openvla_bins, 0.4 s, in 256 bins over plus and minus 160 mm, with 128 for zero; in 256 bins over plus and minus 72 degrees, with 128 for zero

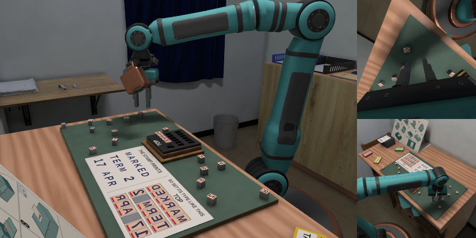R -125 -53 1054, 0 94 35, 97 8 -22, 31. Camera 404, 0 -93 -36

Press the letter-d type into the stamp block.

124 136 143 128 132 129 73
